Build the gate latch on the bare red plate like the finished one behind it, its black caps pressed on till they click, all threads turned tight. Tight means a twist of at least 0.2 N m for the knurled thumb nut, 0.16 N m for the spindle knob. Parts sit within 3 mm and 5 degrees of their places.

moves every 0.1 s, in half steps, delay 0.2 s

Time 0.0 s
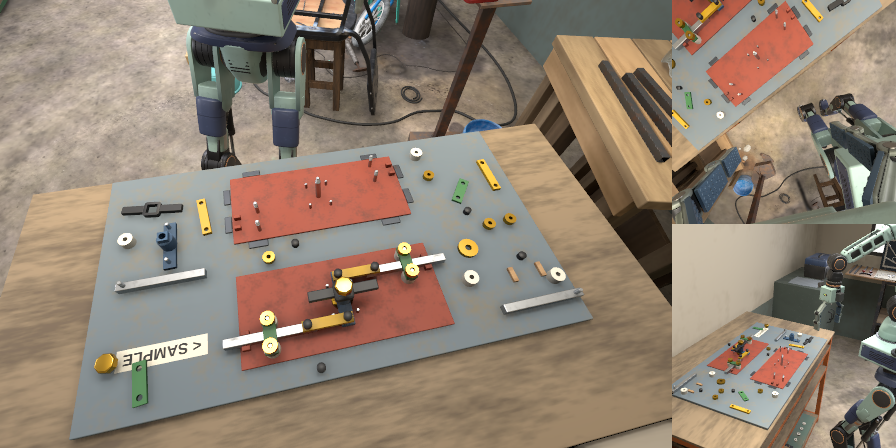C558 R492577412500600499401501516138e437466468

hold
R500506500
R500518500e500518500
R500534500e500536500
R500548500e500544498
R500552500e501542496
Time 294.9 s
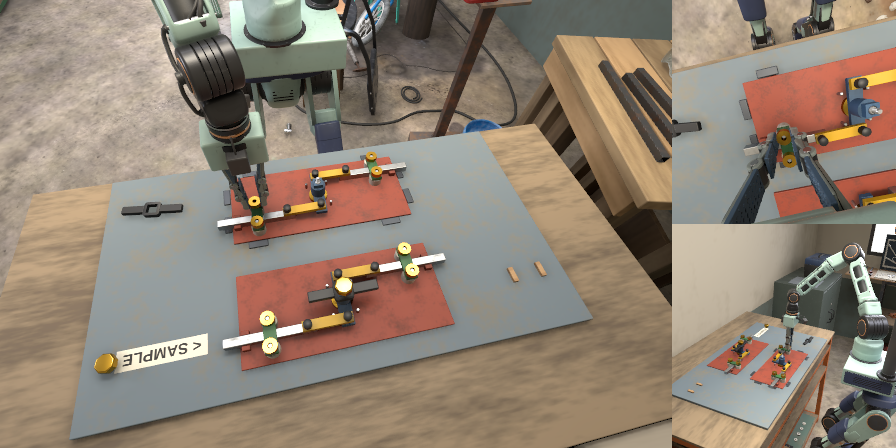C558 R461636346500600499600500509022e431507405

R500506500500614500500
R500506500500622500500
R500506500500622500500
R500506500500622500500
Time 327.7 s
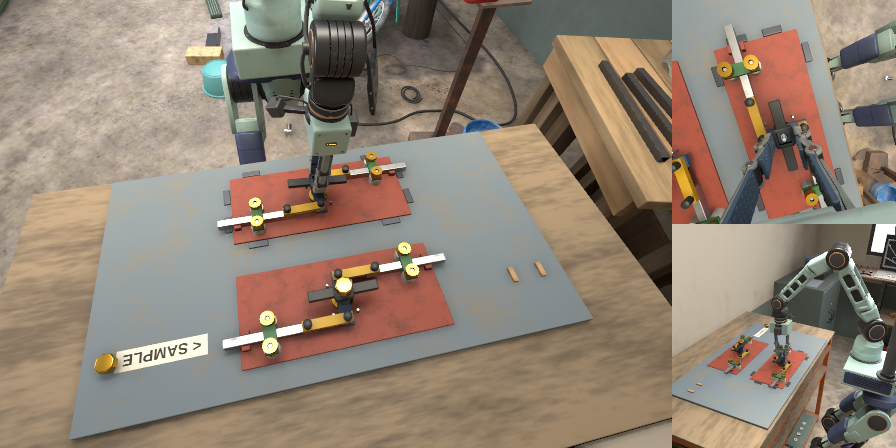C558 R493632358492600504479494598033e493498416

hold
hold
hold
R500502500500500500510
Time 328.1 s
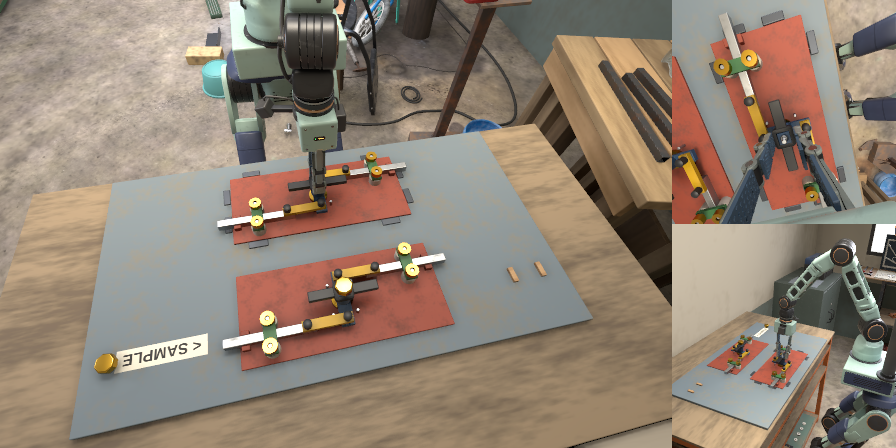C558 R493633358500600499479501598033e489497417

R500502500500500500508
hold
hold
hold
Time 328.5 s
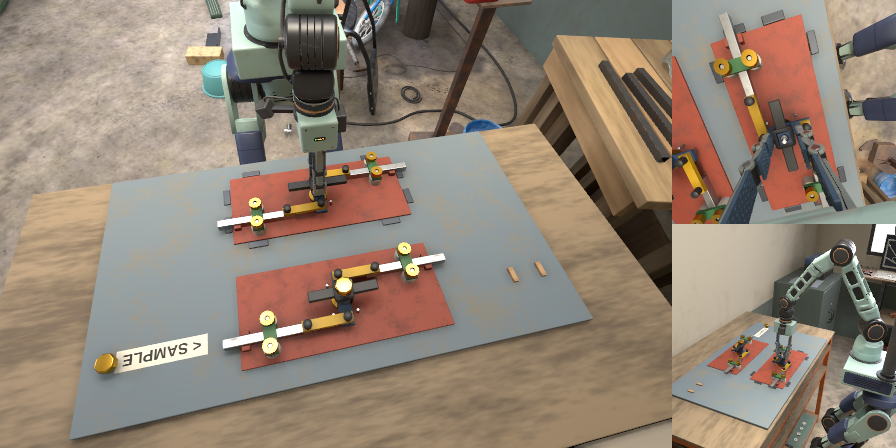C558 R493633358500600499479501598041e489497416

hold
R500476500
R495454495500498500500
R475446472500488502500
R450452447499476504503
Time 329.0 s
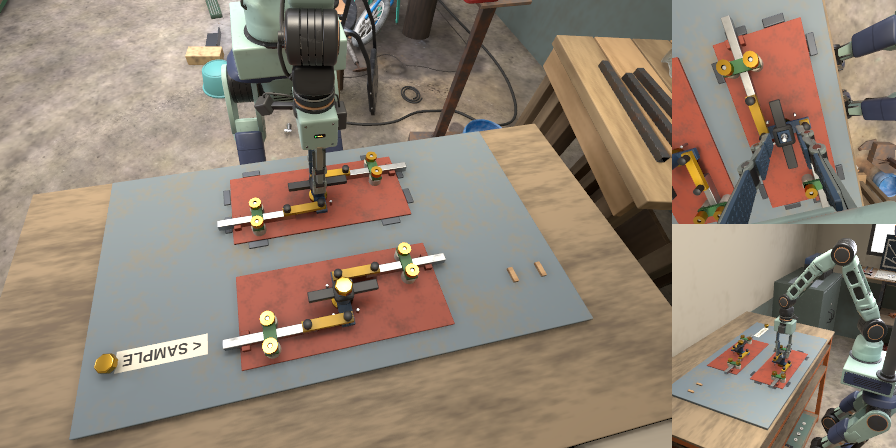C558 R492628357500600499478501598041e488495419

R428464424499468506503
R418478413498464508500
R411488406496460507500
R411494408494460507500
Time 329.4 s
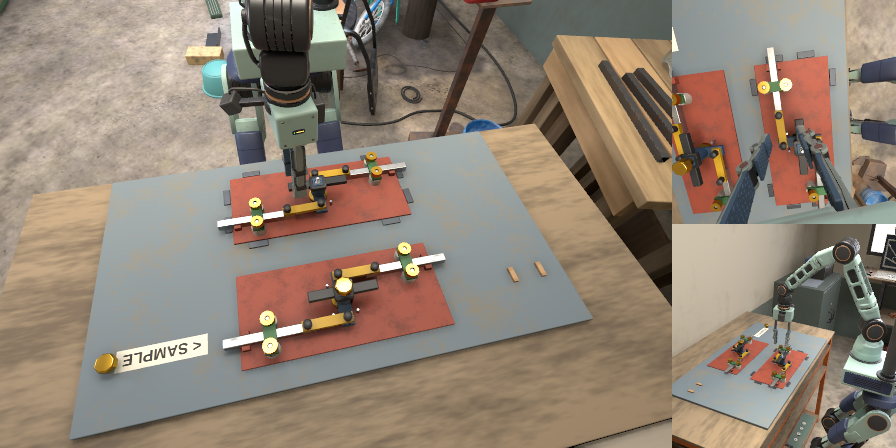C558 R476620340495600497454500589044e483497414

R412498410494460507500
R413502406494460507503
R413504406492460507500
R413506408491460506500
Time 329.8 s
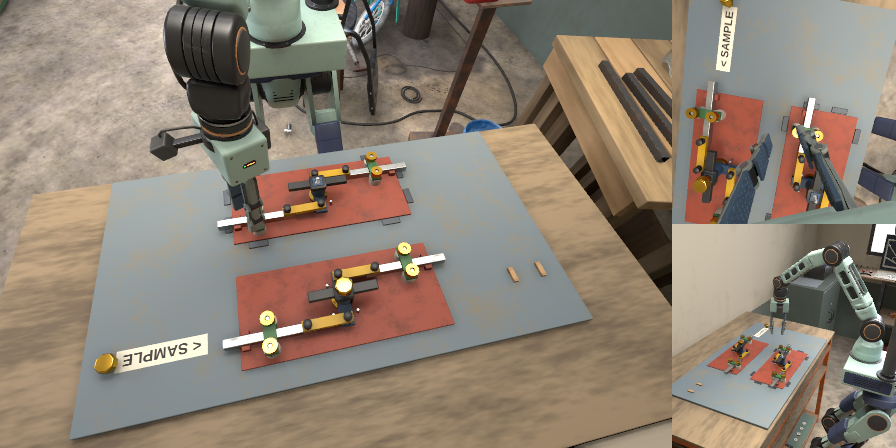C558 R459619322492599493432500574048e477503401

R413508408491460506500
R415510409491460504500
R413512406491460504500
R413514406491460504500
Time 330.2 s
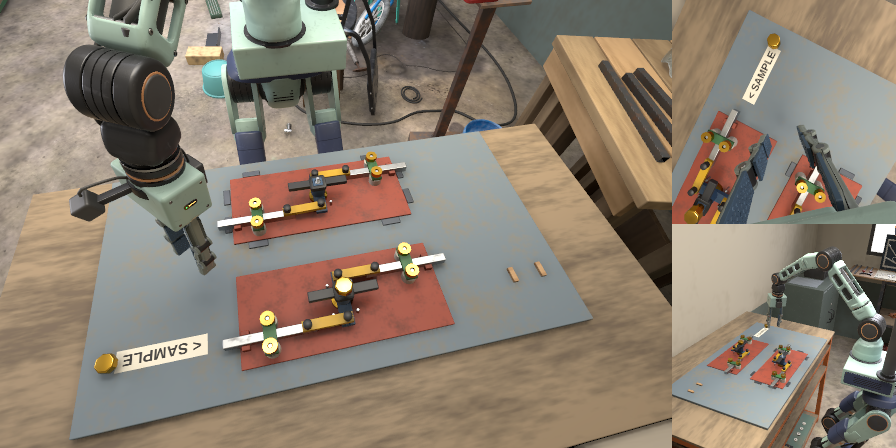C558 R440621303491599486414500550047e466513389

R415518407491460504500
R417522407489462502500
R421528410490462500500
R430532422490466500500
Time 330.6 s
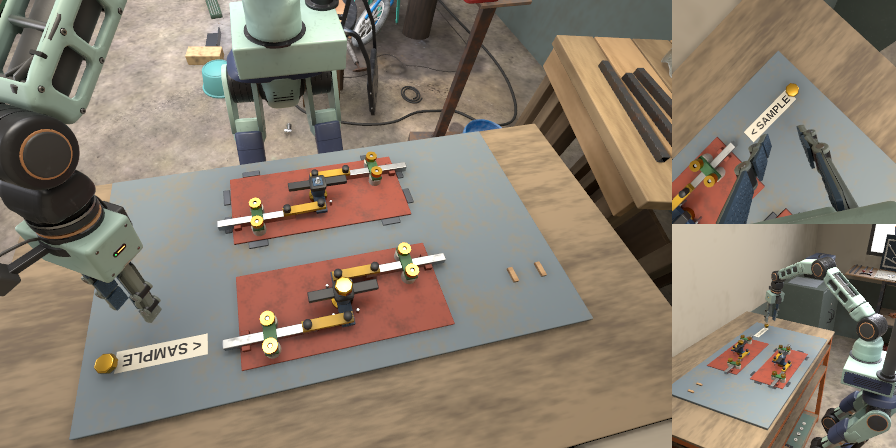C558 R421624283494598479403499523047e450530378

R454534447492478500500
R477532471494488501500
R495520485
hold
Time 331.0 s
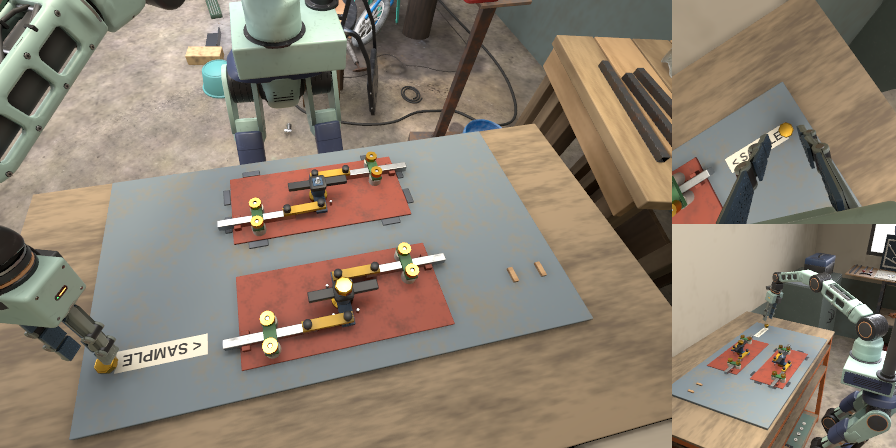C558 R410631272498597474400500505047e439549372

hold
hold
R500500498
hold
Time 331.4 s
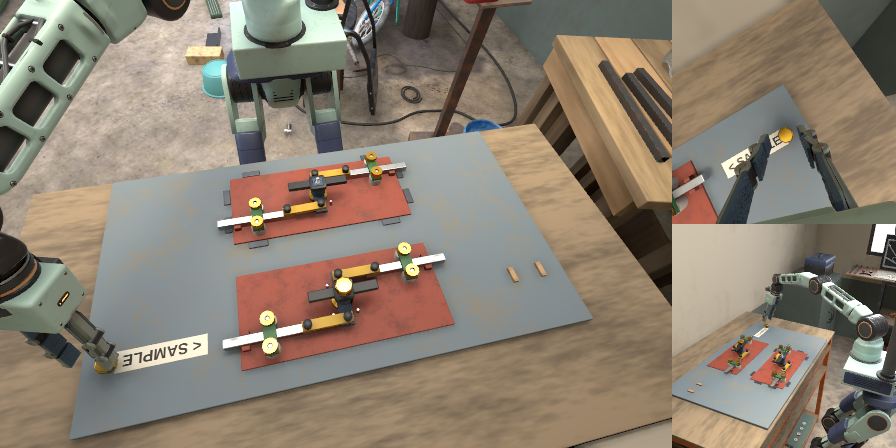C558 R410632271498596473400500505047e439550371

hold
R498520500
R498540500502500500500
R498550500
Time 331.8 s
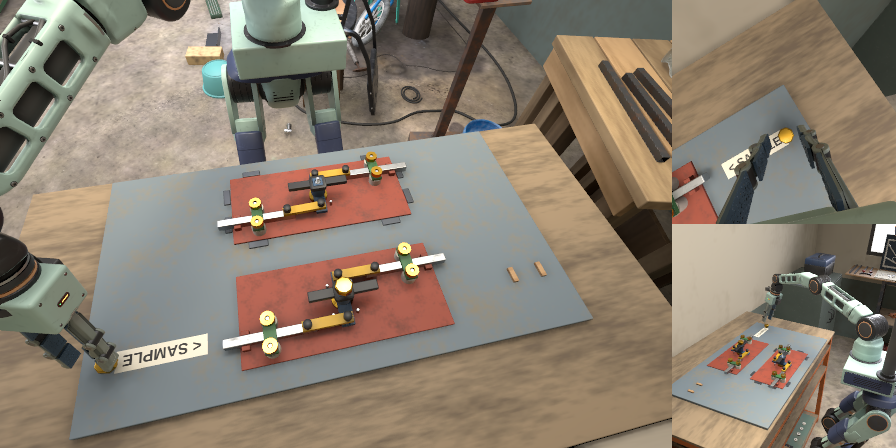C558 R410633271498596473400499505047e439551371

R500542500
R500524500
R500508500
hold
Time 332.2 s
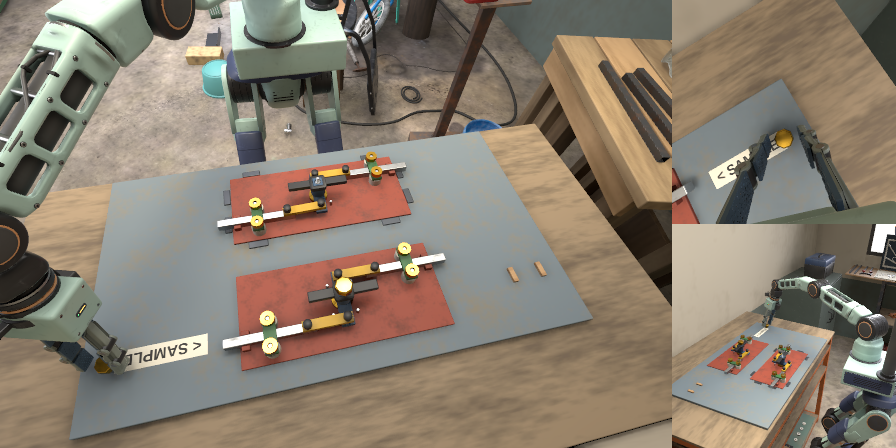C558 R409642271498597474400499505048e439556370

hold
hold
R500500500500500500472
hold
hold
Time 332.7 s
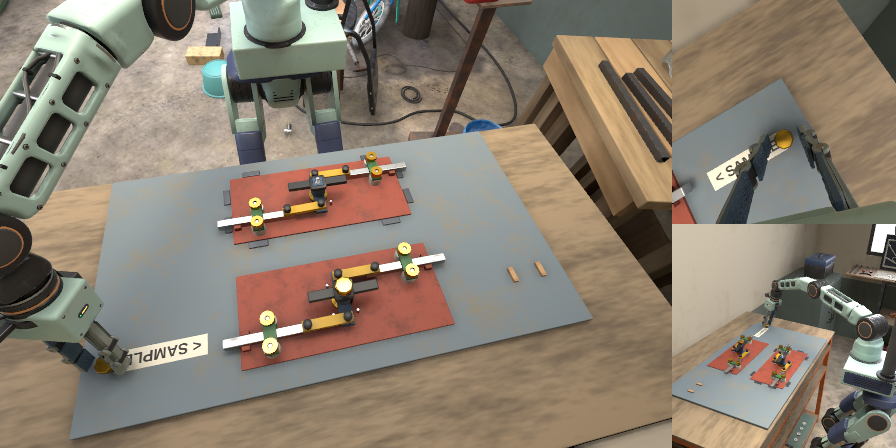C558 R409642271498597474400499505047e439556370

hold
hold
hold
hold
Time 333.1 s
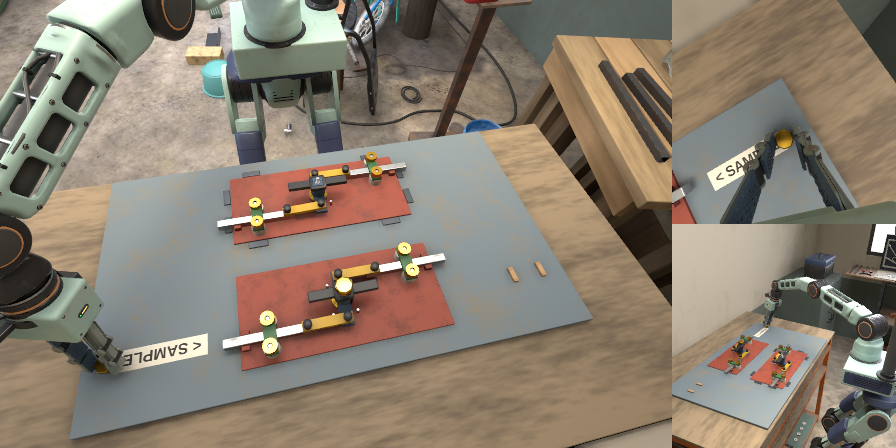C558 R409642271498596474400499505030e439556370

hold
R509478508500490500500
R520454521500476500500
R544438544500446500500
R567444569500414498500
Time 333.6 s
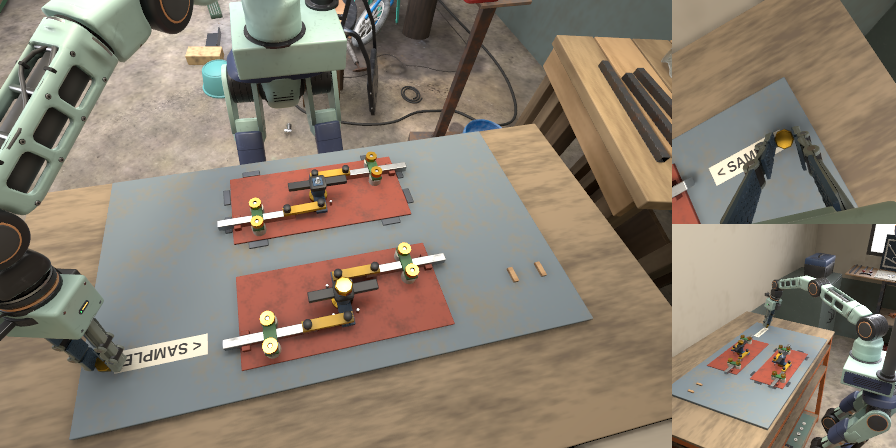C558 R411638272500596474400499497030e439549372

R581452582500398498500
R584460585502394498500
R586468585502392498500
R584474587502392498500
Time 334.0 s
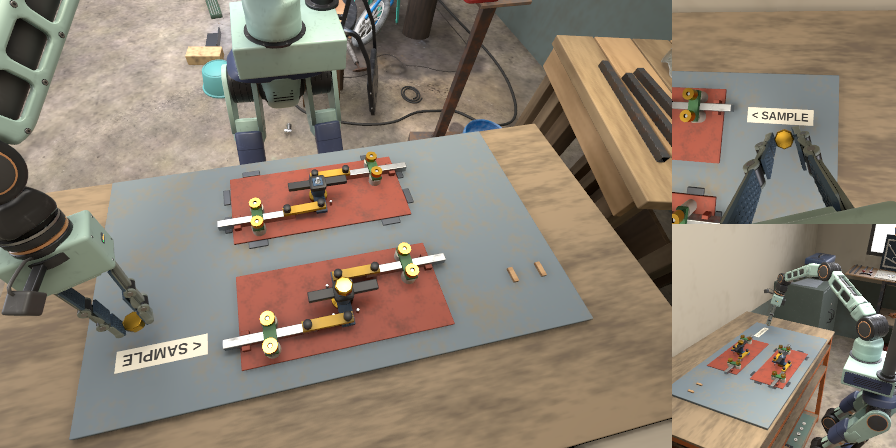C558 R430626291518597481433498426030e436528383

R584476587502392500500
R586478589502390500500
R584482589502390498500
R582486587502392498500
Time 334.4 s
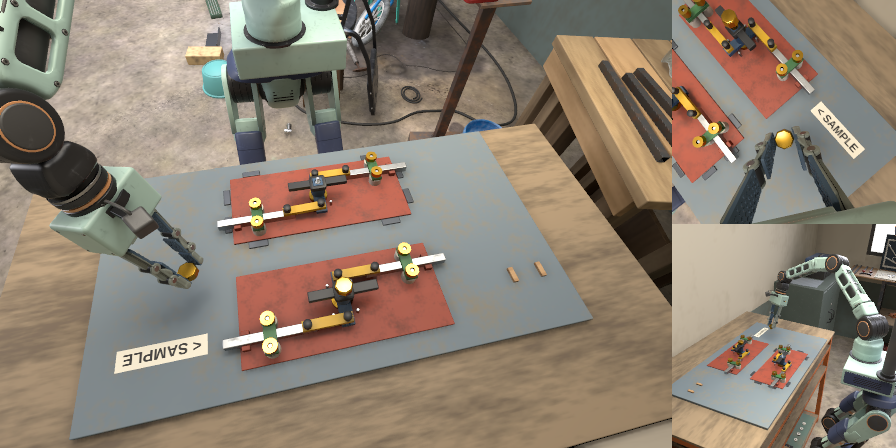C558 R446622307525597498497498400030e435519389

R582486587502390498500
R582486587502392500500
R582490587502392500500
R582494587502392500500
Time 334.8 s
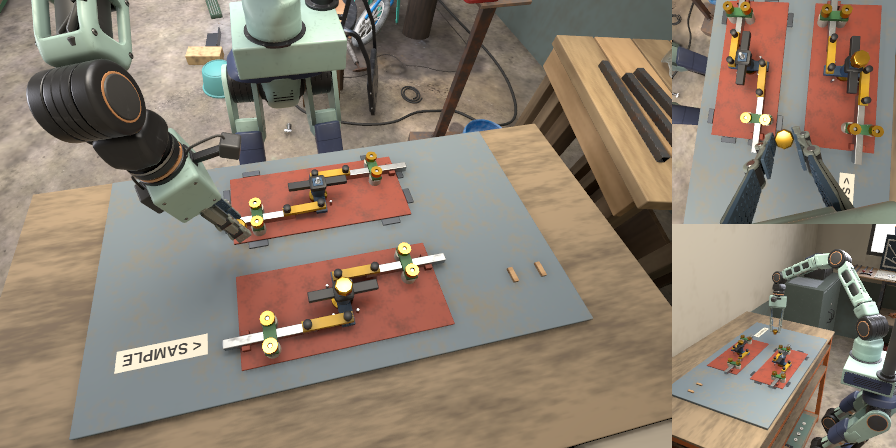C558 R463619326518597517570499429030e440514393

R580496586502392498500
R580498586502392498500
R577506581500396500500
R572514574500404500500
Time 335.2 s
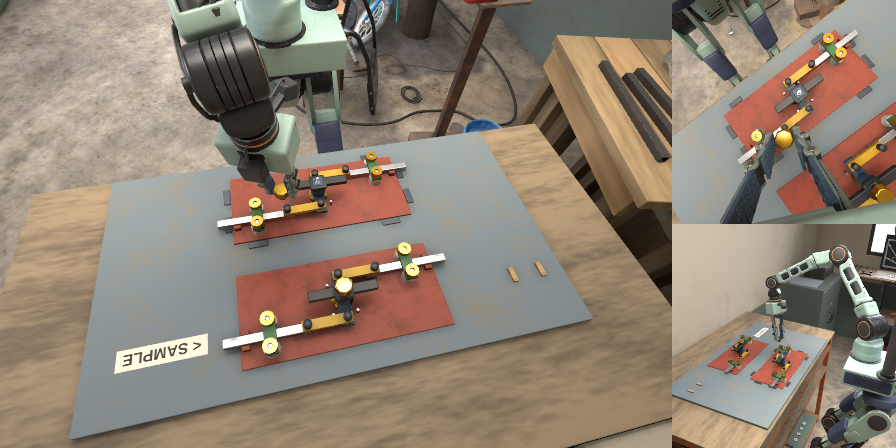C558 R481618345499597525600500503030e448508396

R554522556502430498500
R530528533502460498500
R510520510502484498500e493512486
Re484512488
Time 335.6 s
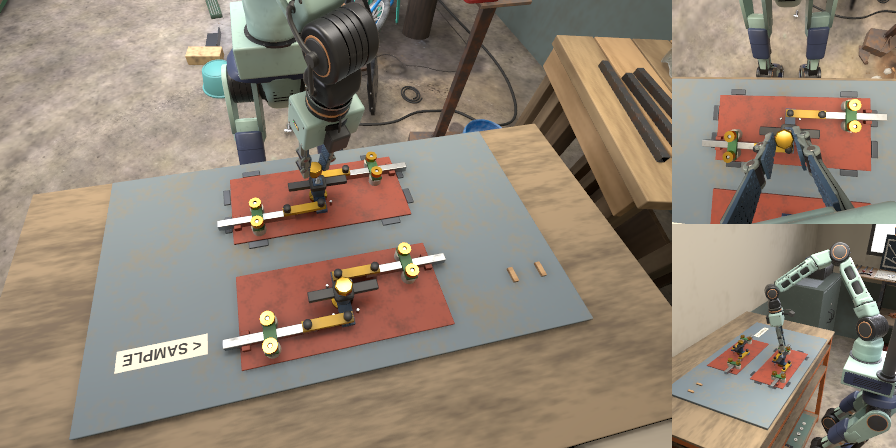C558 R493623357486597521584501554030e454507396

hold
hold
R502500500
hold
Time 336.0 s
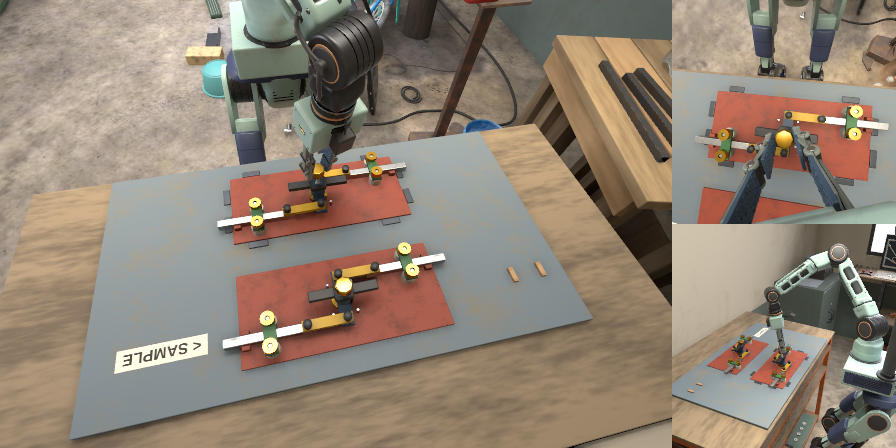C558 R493624357486597521583500556030e452508395

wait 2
R500504502
R500508502
R500512502
R500512502
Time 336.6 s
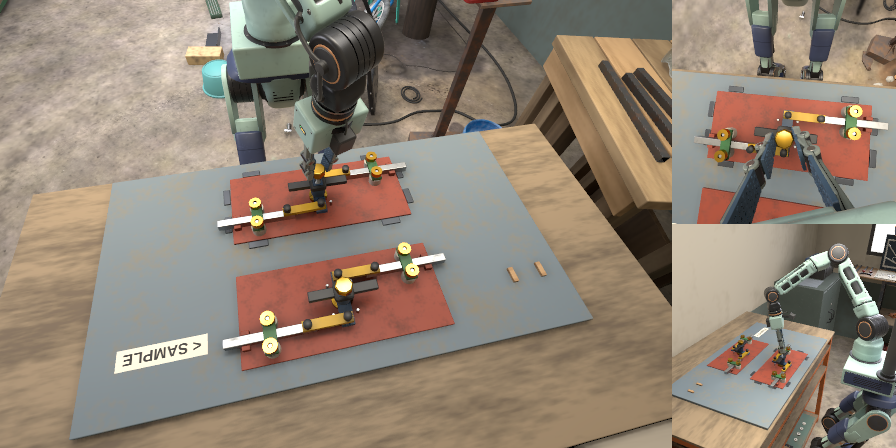C558 R493625357486597521583500555030e452509394

R500512500
R500512500
hold
R500506502
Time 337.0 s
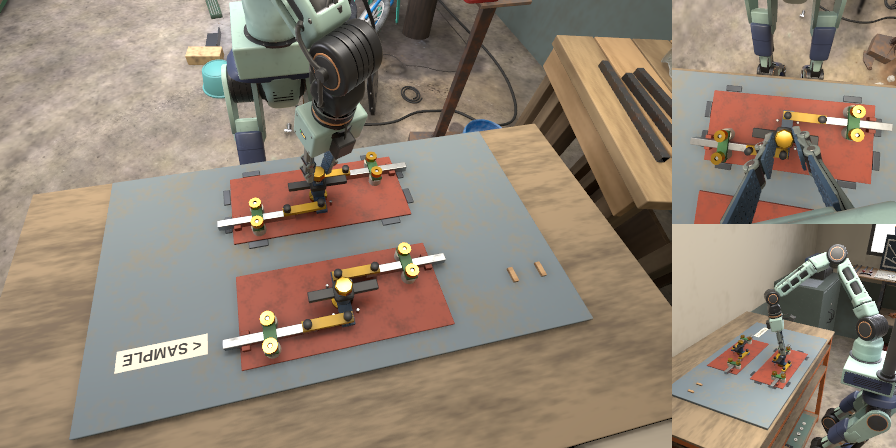C558 R493627357485597521583501556030e452510393

hold
hold
R500506502500500500510
hold
hold
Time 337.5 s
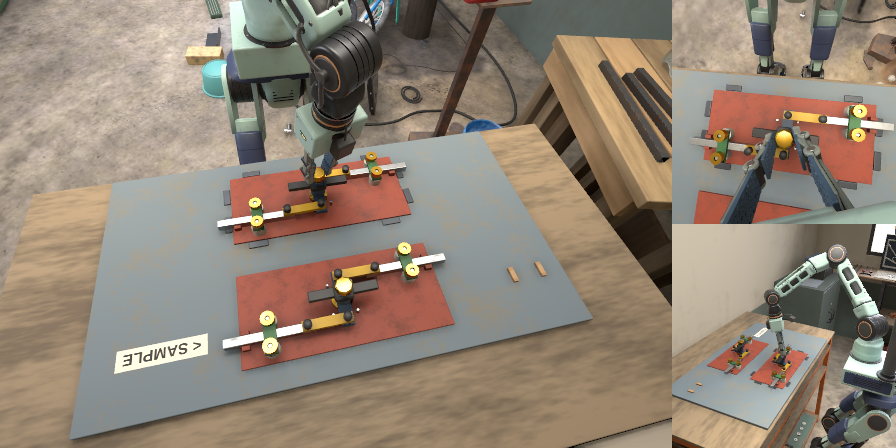C558 R493627358485597521583501556034e452510393

hold
R500500500493500494500
R500502500479500485500
R497502504472500480500e458464555
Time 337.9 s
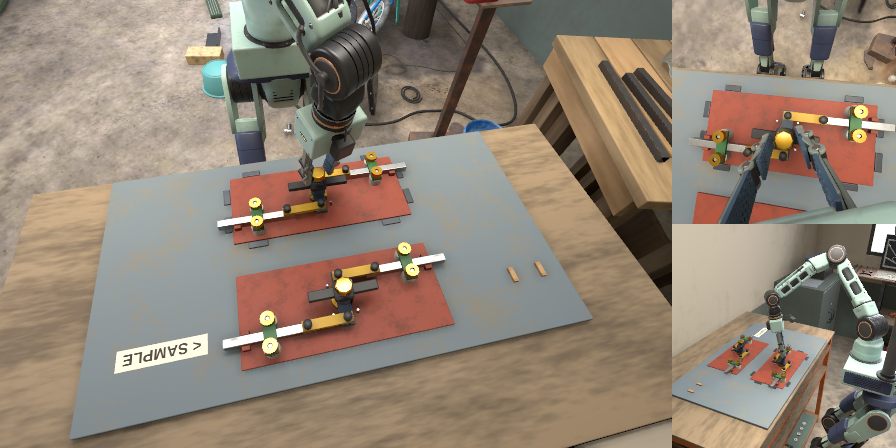C558 R493628358487597519583500556040e452509394

R497502504472500480500e456470552
R498502500479502485500
hold
R502500500498500498500
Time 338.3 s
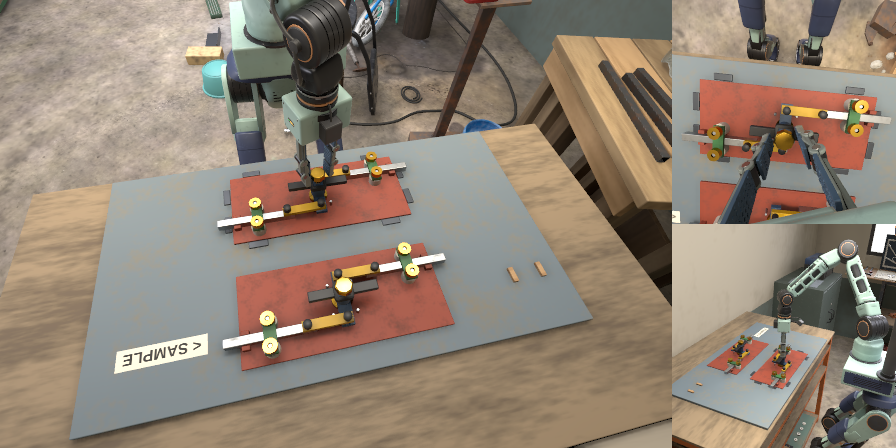C558 R493628358500600499583500555040e445502405

R500500498
hold
R500500500500518500480
R500500500500554500500
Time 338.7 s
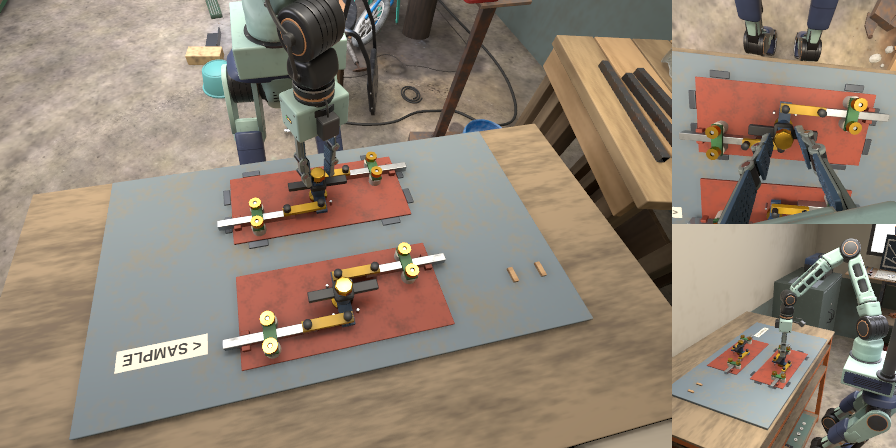C558 R493628358501600499583500555040e444502405

R500500500500586500500
R500500500500606500500
R500500500502616500500
R500500500502620500500
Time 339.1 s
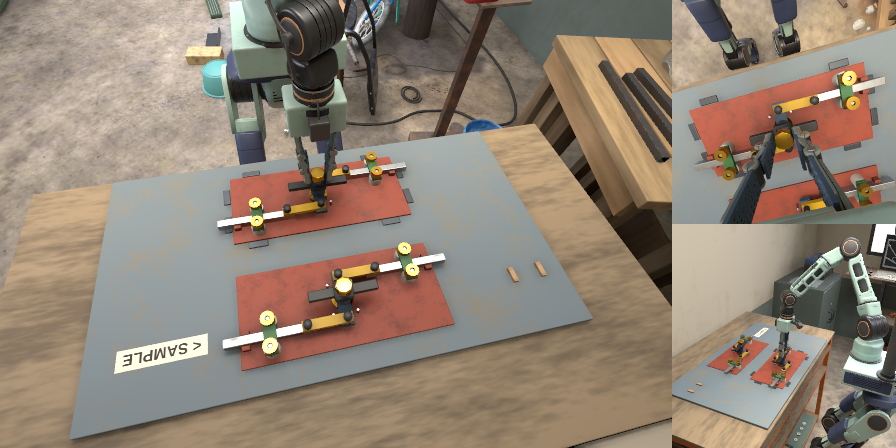C558 R493628358501600498600499502030e450499408

R500500500500620500500
R500500500500620500500
R500500500500622500500
R500500500500622500500
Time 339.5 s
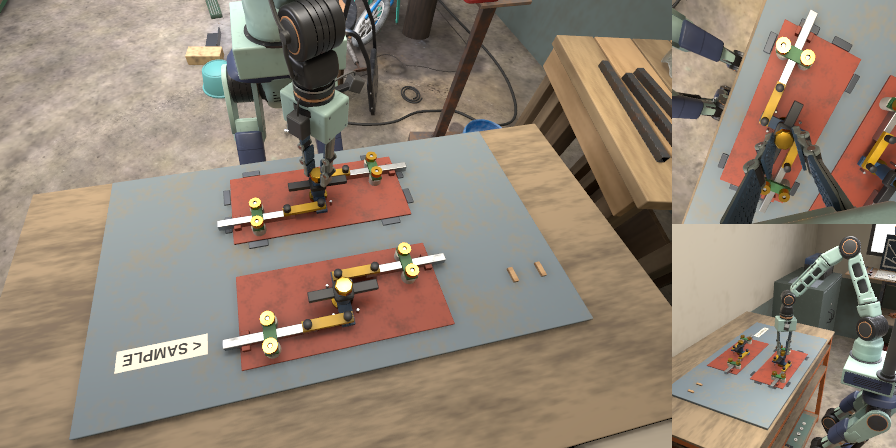C558 R493628358501600499564499423030e458496410

R500500500500618500500
R500500500500620500500
R500500500500620498500
R500500500500620498500
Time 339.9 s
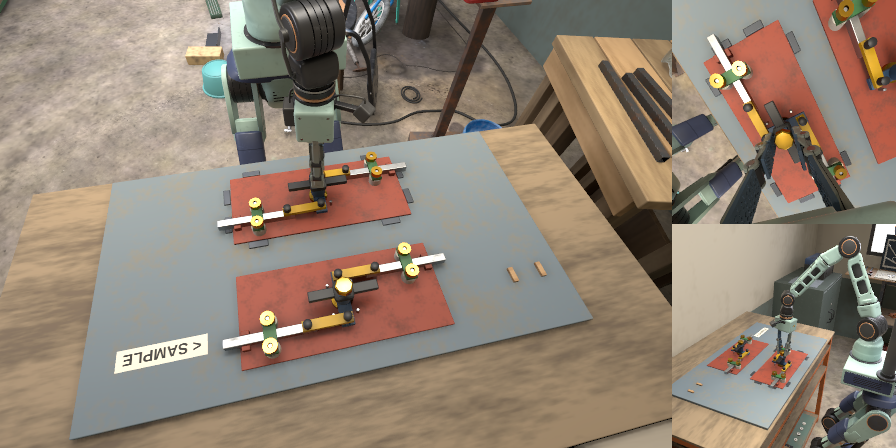C558 R493628358500600498479499402030e465495413

R500500500500620498500
R500500500502618498500
R500500500502620498500
R500500500500620498500
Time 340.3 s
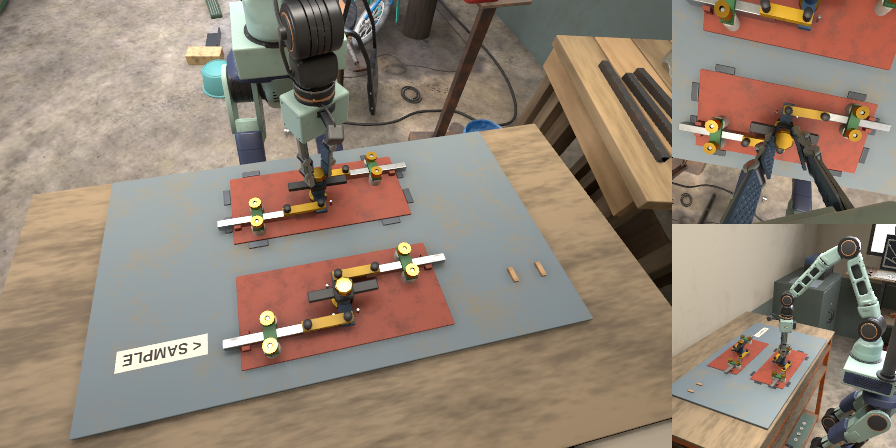C558 R493628358500600498411499455030e471494415

R500500500500620498500
R500500500500620498500
R500500500500620498500
R500500500500622498500
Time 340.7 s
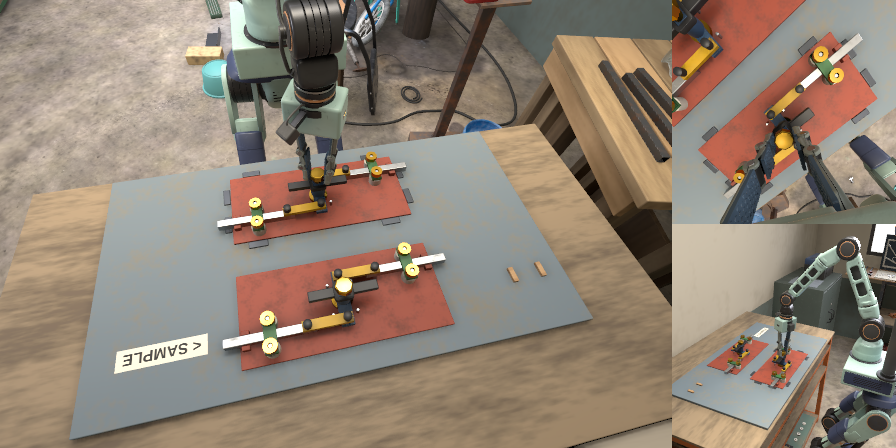C558 R493628358500600499409500542030e477494416

R500500500498620498500
R500500500498618498500
R500500500498620498500
R500500500498620500500
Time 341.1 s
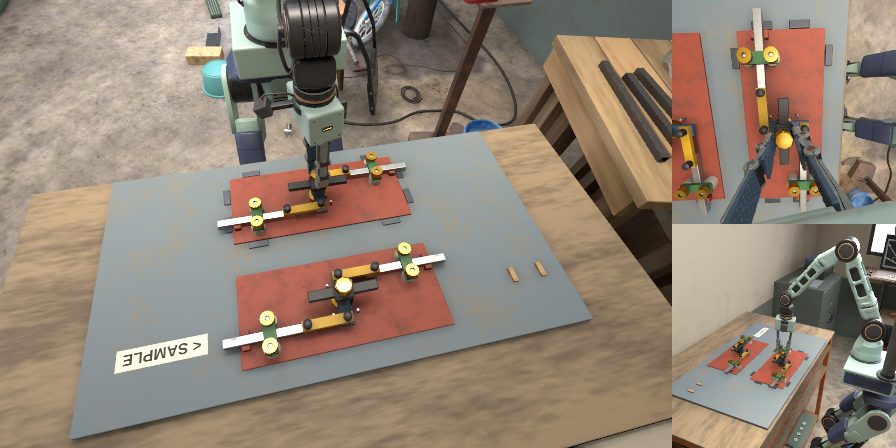C558 R493628358500600499476501597030e482494417

R500500500500620500500e519502508
R500500500500620500500
R500500500500620500500
R500500500500620500500
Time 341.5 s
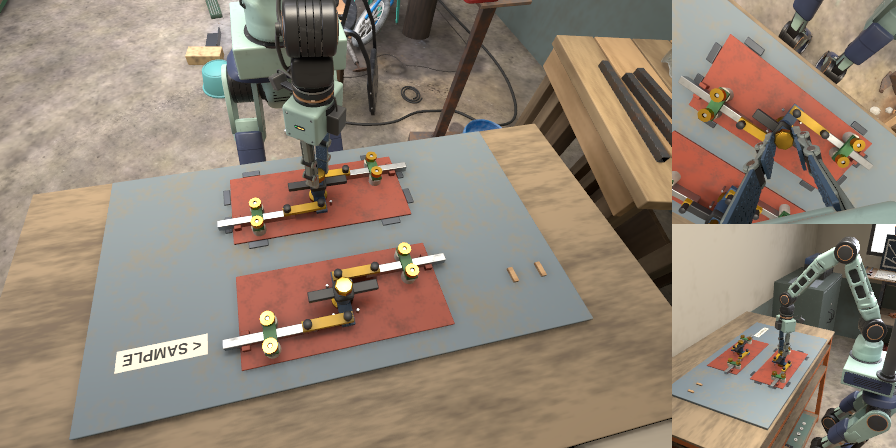C558 R493629358501600499570500571030e486495419

R500500500500608500500
R500500498500588500500e547510510
R500500500502574498500e576522516
R500500500500566498500e604540522
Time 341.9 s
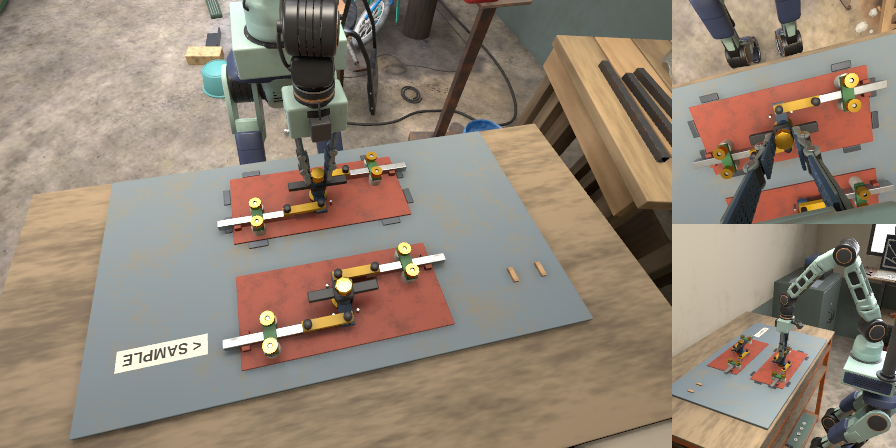C558 R493629358500600499599500512030e494496421

R500498498500538500500e576532518
hold
R500498498498502500500
hold
